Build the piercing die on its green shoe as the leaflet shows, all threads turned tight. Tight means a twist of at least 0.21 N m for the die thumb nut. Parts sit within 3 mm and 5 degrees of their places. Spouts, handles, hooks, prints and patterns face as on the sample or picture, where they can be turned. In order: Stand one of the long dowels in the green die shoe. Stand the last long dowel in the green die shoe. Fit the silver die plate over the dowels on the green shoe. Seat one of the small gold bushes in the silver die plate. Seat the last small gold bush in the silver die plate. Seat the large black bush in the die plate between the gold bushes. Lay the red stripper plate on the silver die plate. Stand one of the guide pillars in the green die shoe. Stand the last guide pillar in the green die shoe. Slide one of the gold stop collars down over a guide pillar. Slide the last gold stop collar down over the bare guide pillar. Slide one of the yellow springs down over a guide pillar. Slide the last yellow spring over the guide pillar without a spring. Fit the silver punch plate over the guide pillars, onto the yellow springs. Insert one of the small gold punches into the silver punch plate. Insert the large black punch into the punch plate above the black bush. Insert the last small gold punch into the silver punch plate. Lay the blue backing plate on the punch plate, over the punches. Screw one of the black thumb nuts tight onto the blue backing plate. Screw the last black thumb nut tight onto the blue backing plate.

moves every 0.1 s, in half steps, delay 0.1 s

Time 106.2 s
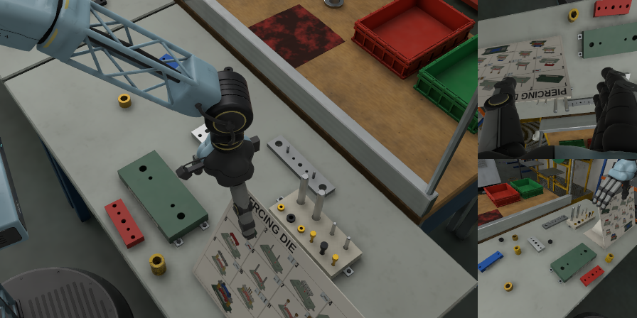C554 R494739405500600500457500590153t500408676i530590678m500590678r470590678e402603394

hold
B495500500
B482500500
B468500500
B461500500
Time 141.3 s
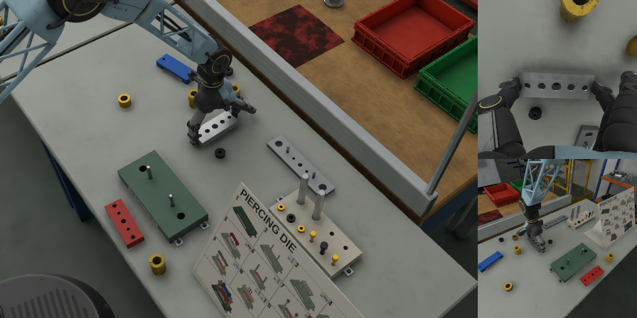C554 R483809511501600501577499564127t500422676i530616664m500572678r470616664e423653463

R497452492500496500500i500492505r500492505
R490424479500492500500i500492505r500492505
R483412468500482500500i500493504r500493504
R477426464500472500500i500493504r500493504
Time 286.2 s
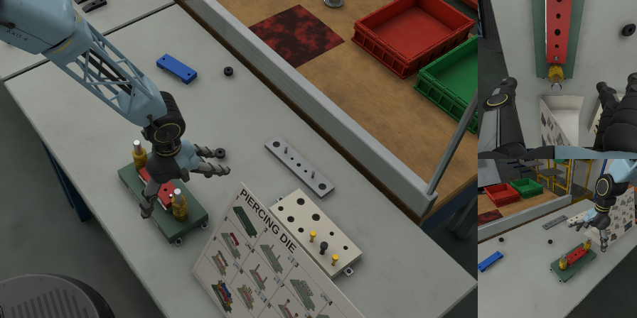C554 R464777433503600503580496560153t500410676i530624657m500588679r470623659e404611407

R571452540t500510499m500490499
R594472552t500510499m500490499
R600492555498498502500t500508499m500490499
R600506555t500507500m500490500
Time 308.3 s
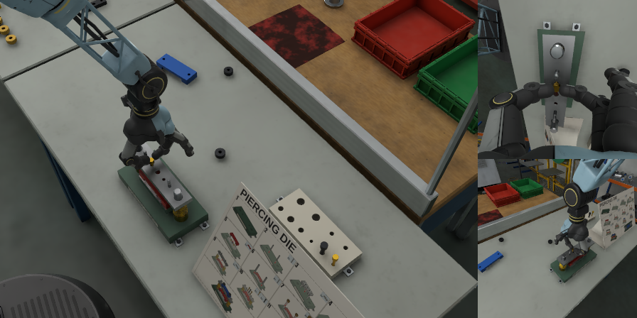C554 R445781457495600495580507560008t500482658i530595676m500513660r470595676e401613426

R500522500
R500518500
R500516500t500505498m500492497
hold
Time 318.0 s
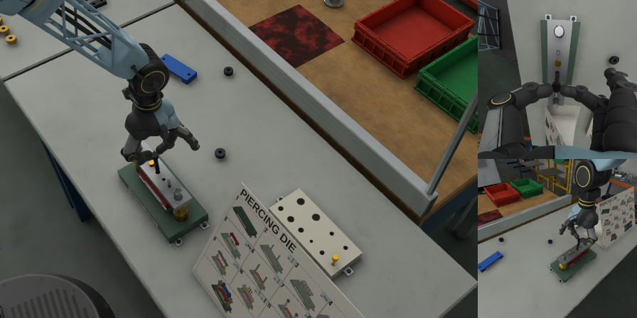C554 R449767451497600498580504560011t500480658i530595676m500514660r470595676e393606416

hold
R500502500498500500500
R500506500496498502500
R500508502
R500510502
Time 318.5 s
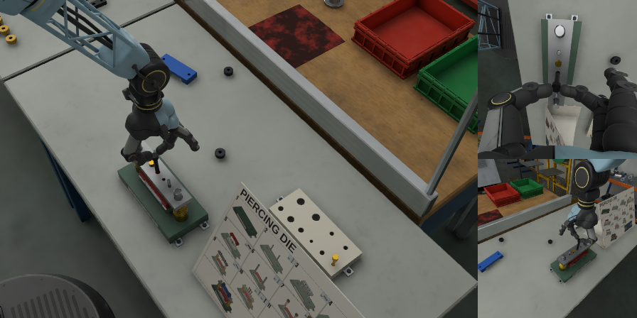C554 R449768452496600496580506560011t500480658i530595676m500514660r470595676e393606417

R500508500
R500508500
R500508500
R500508500
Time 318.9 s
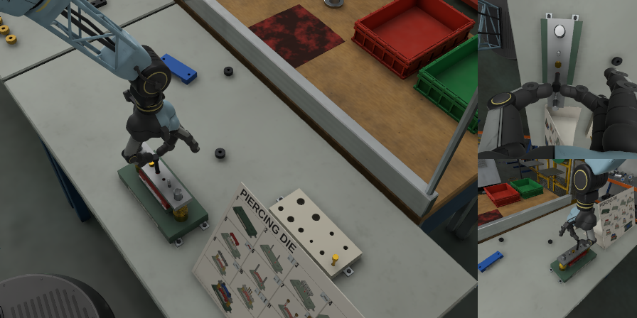C554 R449769452496600496579506560011t500480658i530595676m500514660r470595676e395607417

R500506498
hold
hold
hold
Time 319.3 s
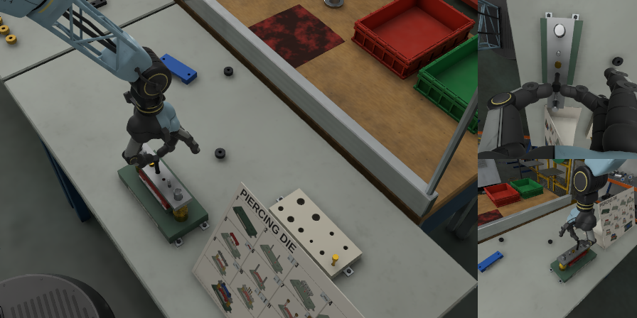C554 R449770452496600496579506560011t500480658i530595676m500514660r470595676e396607418

R500504500
R500510500
R500522500
R498532500
R498538500
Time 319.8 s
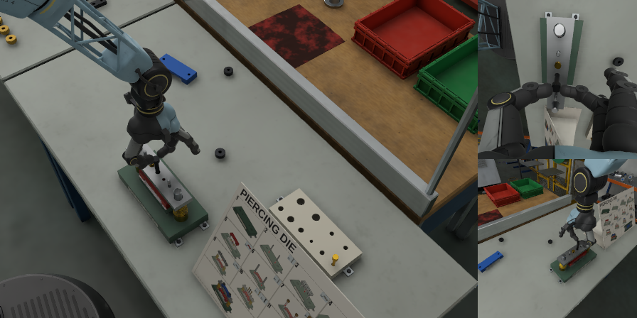C554 R449771452496600496579506560011t500480658i530595676m500514659r470595676e397608418

R498540500
R498542500
R500540500
R500534498
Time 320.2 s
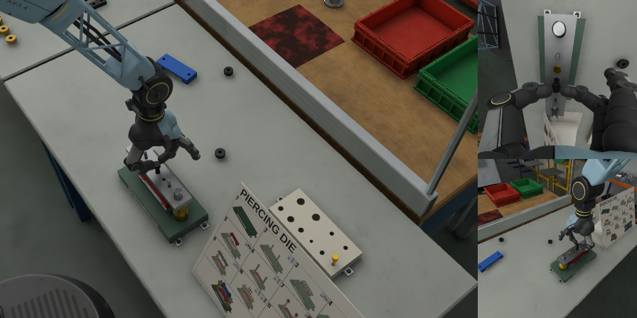C554 R449778452496600496579506560012t500480658i530595676m500514659r470595676e401611420

R500528498
R498524500
R498522500
R500518500
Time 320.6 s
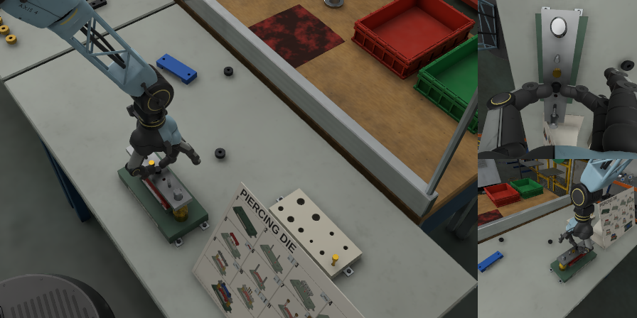C554 R449782452496600496579506560012t500480658i530595676m500514659r470595676e404613422

R500514498
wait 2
R500508500
R500504500t500504499m500494498
R500500500t500501500m500498500
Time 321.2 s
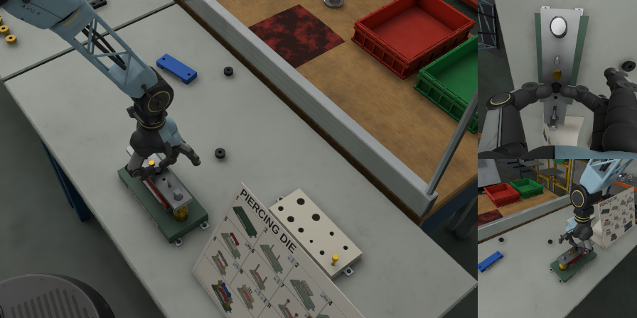C554 R449783452496600496579506560012t500479657i530595676m500514658r470595676e405614422

R500498500t500499500m500501500
R500496498
R500494498t500499500
R500492500t500497500i500510495m500505500r500510495
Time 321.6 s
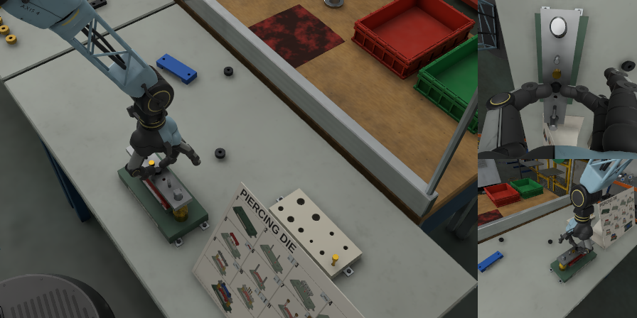C554 R449783452496600496579506560013t500479657i530595676m500515659r470595676e404614422

R500490500t500499500i500517491m500504501r500517491
R506472499t500496500i500519489m500506501r500517490
R518454498t500498500i500516489r500513491
R551450494i500512491
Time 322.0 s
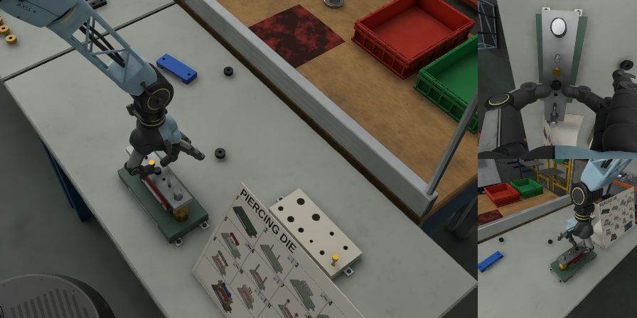C554 R450780451496600496579506560019t500477657i530610669m500519659r470611668e403612421

R585464489500502500500i500510492r500507494
R610486485t500500501r500507494
R616500484i500503497r500506495e560536481
R614510485m500501500r500507495
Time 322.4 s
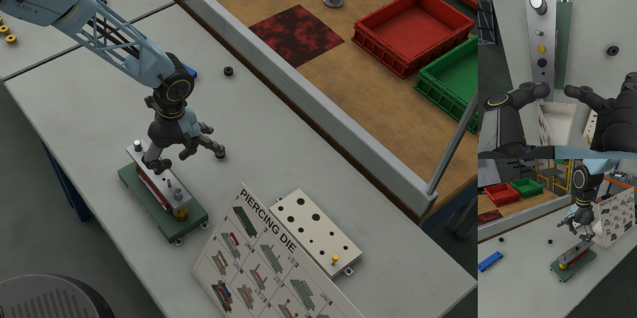C554 R464772450496600496580506560023t500475657i530623659m500522660r470613666e405613417

R614516483502500498500
R612520481i500504497
R610520477r500507494
R609520471500502498500i500503497
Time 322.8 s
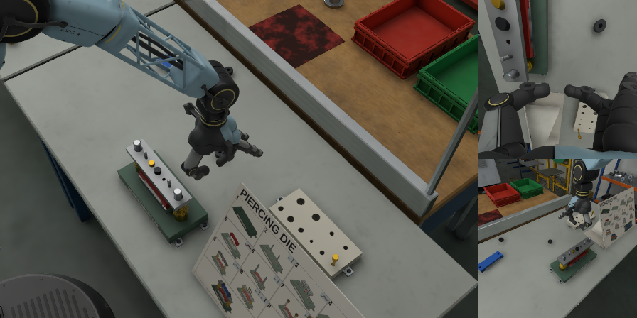C554 R487775446495600497580505560024t500475658i530622660m500523660r470619662e418622414

R609522465
R606522457
R602520452
R599520444
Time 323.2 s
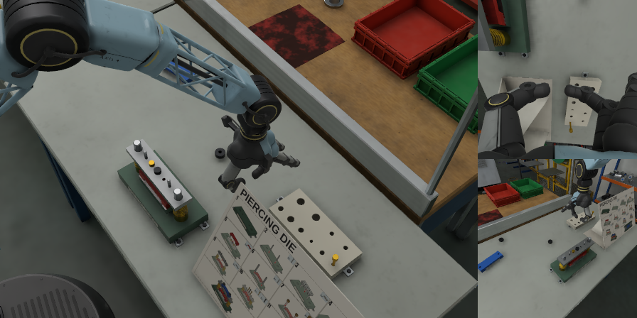C554 R509779440495600497580506559024t500475658i530625657m500523660r470624657e431634411

R595520440
R592522433500502496500
R588520429
R585520425
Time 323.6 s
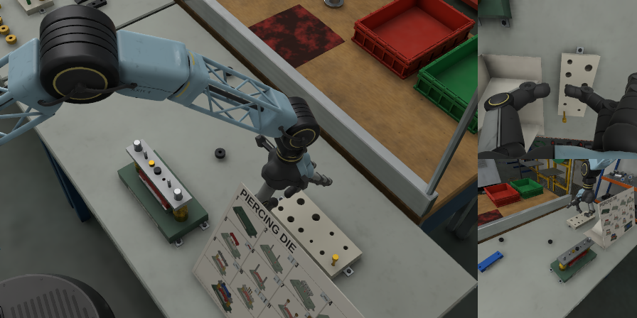C554 R528783428496600497581505559024t500475658i530625657m500523660r470625657e441646406

R583520423502500498500
R581522422
R579524424
R570524432
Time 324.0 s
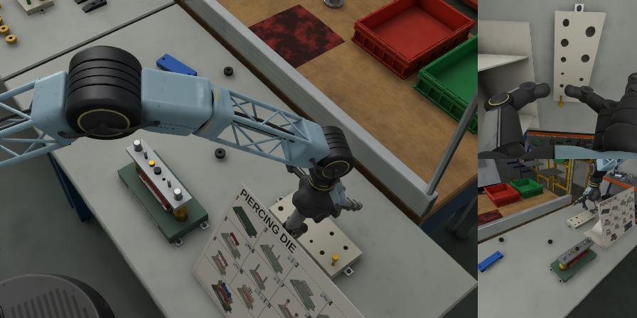C554 R545787413496600498581504559024t500475658i530625657m500523660r470625657e449660398

R557522445
R542518459
R526516476
R513512489
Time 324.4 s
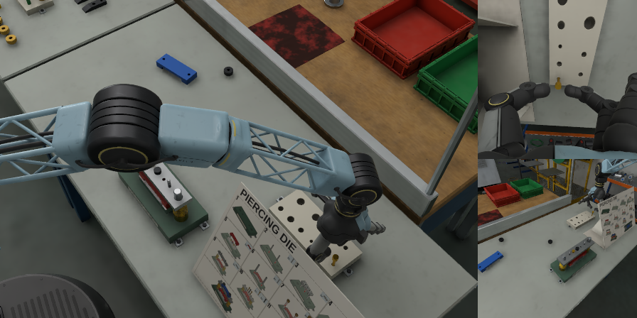C554 R557792401496600499581504559024t500475658i530625657m500523660r470625657e455674393

R504508496
hold
R500500500
hold
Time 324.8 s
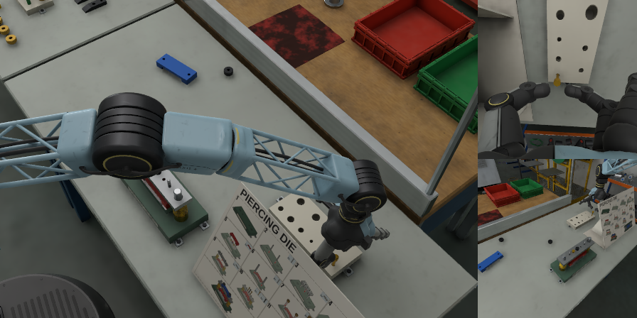C554 R558794400497600498581504559024t500475658i530625657m500523660r470625657e456677392

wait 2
R500504500500502500500
R500512500
R500518500
R500518502
